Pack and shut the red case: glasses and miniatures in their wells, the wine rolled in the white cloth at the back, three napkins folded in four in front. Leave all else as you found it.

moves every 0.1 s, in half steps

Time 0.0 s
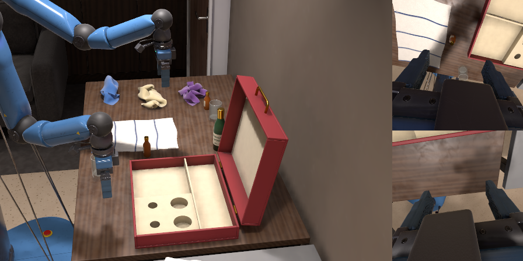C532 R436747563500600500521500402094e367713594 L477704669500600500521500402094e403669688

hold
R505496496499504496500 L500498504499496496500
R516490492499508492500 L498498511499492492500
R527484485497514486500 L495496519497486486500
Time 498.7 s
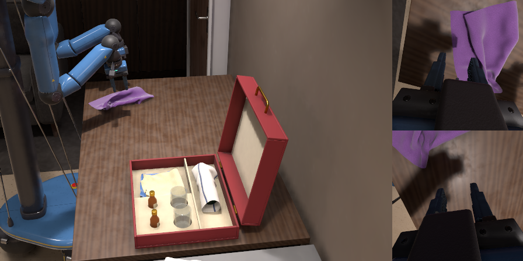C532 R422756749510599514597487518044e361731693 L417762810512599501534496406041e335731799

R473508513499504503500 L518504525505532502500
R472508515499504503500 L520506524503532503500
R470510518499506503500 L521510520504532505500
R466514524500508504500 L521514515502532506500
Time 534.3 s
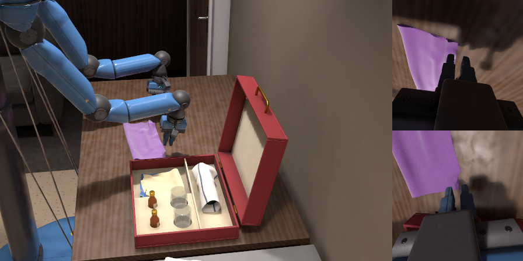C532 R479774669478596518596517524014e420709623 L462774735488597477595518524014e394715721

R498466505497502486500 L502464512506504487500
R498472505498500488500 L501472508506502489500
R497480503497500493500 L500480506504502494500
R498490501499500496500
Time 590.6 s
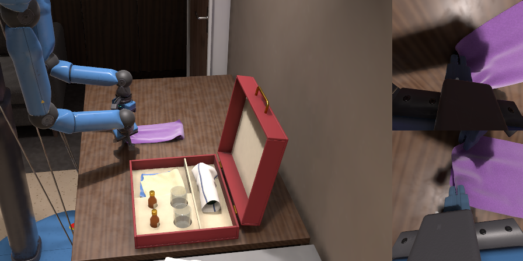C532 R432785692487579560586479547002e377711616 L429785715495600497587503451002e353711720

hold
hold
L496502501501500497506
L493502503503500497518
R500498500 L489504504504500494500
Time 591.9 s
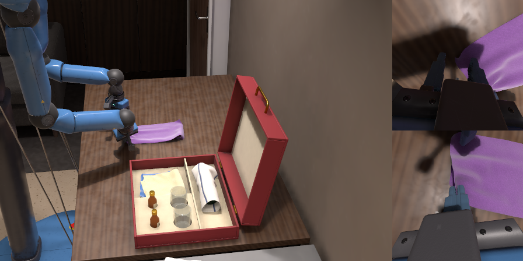C532 R432785692487579560586479547002e377711616 L423784718500600500587500451042e344711721

L498480501
L498480501
L498482501
L500486500
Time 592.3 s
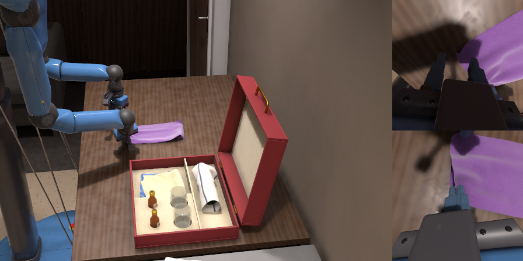C532 R432785692487579560586479547002e377711616 L422780718500600500587500451042e343710721

L500490500
L500494500
hold
hold
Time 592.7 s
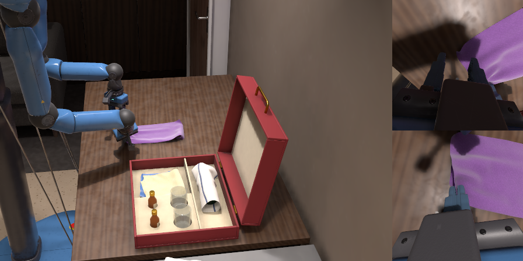C532 R432785692487579560586479547002e377711616 L422778718500600500587500451042e343710721

L498516501499500498500
L494532502499500496500
L493538503499500496500
L494534502499500496500
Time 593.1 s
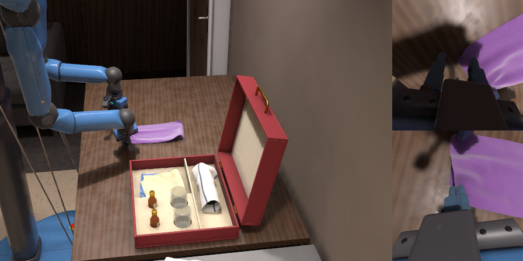C532 R432785692487579560586479547002e377711616 L421783719502600499587498451042e342710720

L496520501
L498506501499500498500
hold
hold
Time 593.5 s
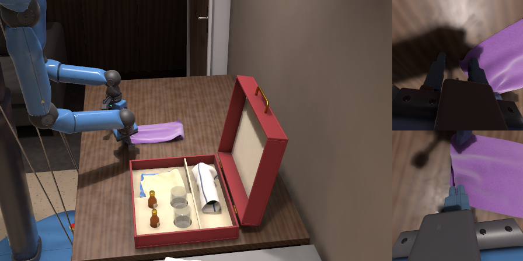C532 R432785692487579560586479547002e377711616 L421787719503600498587496451042e341710720

L500502500
L500504500
L500506500
L500506500
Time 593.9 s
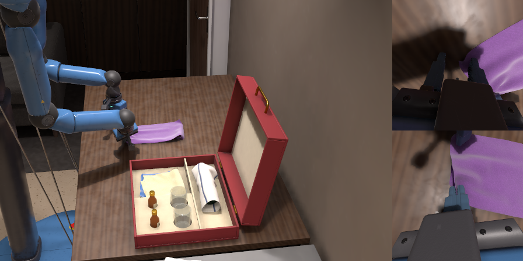C532 R432785692487579560586479547002e377711616 L421788719503600498587496451042e341710720

L500508500
L500508500
L500506500
hold
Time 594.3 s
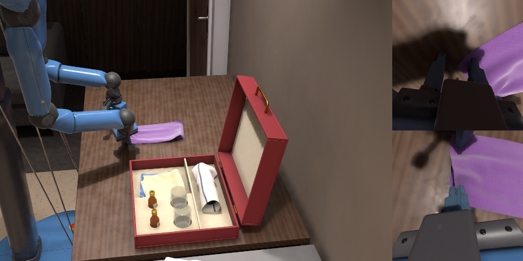C532 R432785692487579560586479547002e377711616 L421789719503600498587496451042e341710720

L500502500
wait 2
L502504499500500500495
L506504498500500500490
L507504497
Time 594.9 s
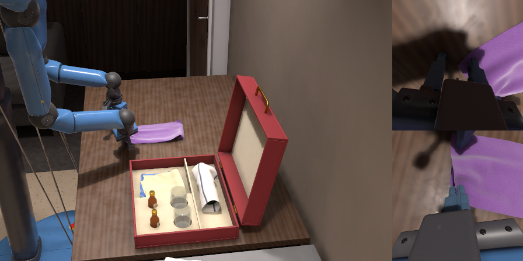C532 R432785692487579560586479547002e377711616 L421789719503600499587497451042e342710720

L507504497500500500484
L507504497
L503506497500500500495
L503506497
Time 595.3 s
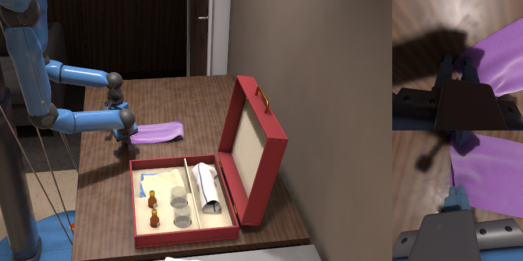C532 R432785691487579560586479547002e377711616 L423789718504600498587496451021e343711720

L501506497500500500494
L503506497
L501506497501500502495
L503506497
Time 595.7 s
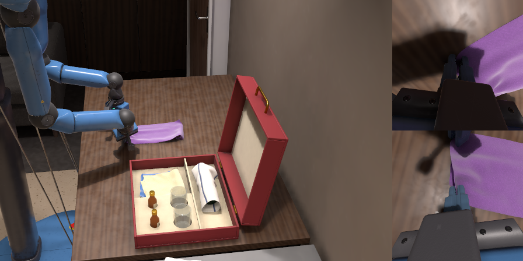C532 R432785692487579560586479547002e377711616 L424789717504600498587496451009e344711721

L504506499501500502497
L504506499
L503506497500500500495
L505506496
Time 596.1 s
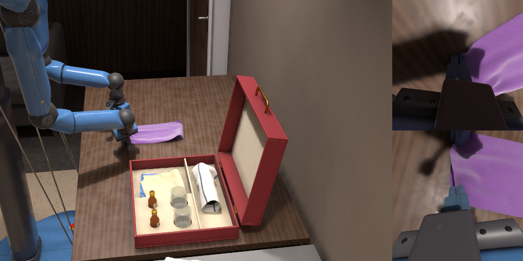C532 R432785692487579560586479547002e377711616 L425789717504600498587496451001e345711721

hold
L504506499
L502506499
hold
hold
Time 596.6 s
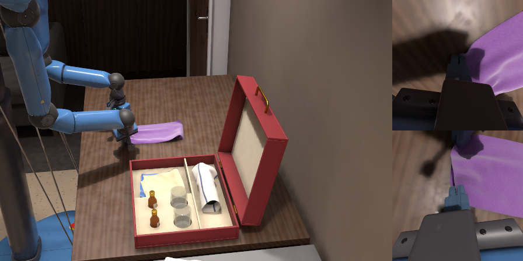C532 R432785692487579560586479547002e377711616 L425789717504600498587496451001e346711721

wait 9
L502500499
L506494498
L509486495
L509478495
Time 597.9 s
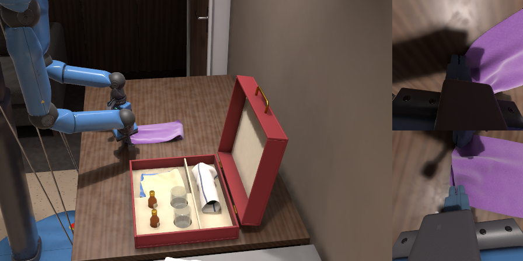C532 R432785692487579560586479547002e377712616 L426788716504600498587496451001e346711721

L509474495
L509476495
L509482495
L507488495
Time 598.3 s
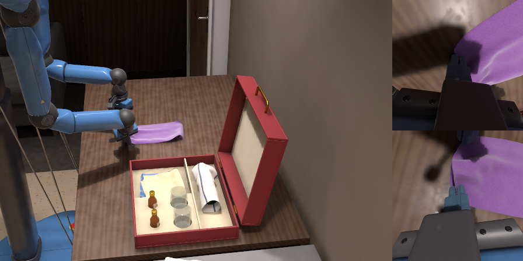C532 R432785692487579560586479547002e377711616 L428783715504600498587496451001e347711721

hold
hold
L500498500
hold
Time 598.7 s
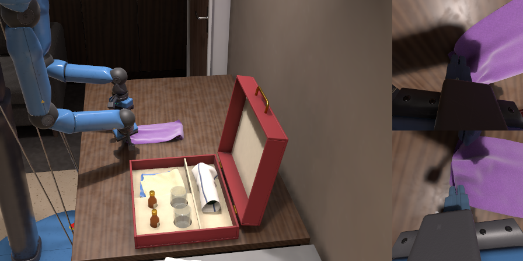C532 R432785692487579560586479547002e377711616 L429782715504600498587496451001e348711721

hold
hold
hold
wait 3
L503510501502500506500
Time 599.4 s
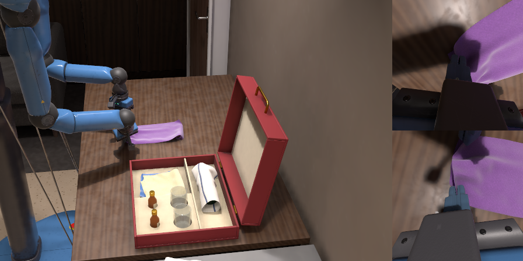C532 R432785692487579560586479547002e377711616 L429782715503600499587497451001e348711721

L504520500505500509500
L508522499506500510500
L508518499505500509500
L504510500502500506500
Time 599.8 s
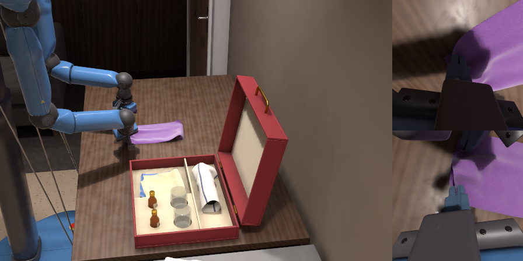C532 R432785692487579560586479547002e377711616 L430786715497600502587504451001e354712720

L500504500
hold
hold
hold
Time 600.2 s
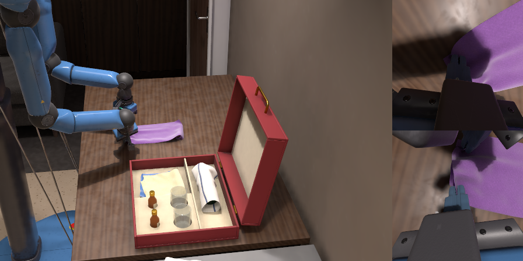C532 R432785692487579560586479547002e377711616 L430787715496600502587505451001e355712720

hold
L500502500
L500504500
L498506501501500502500
L498506501
